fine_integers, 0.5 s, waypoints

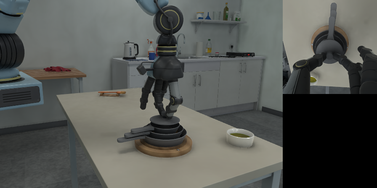R 473 -416 117, 0 0 -100, 15 99 0, 16, tips 0 -22 175, 30 95 176, 0 18 178, -30 102 174. Camera -24 -959 336, 58 78 -22, 81 -59 1
47298,-41608,11667,2345,31290,3,1629,0,-2169,17518,3034,9481,17607,0,1789,17751,-3034,10161,17419

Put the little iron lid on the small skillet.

47298,-41611,10867,2474,31333,-42,263,0,-114,16647,3034,9446,17623,0,-1265,16202,-3034,10949,16928
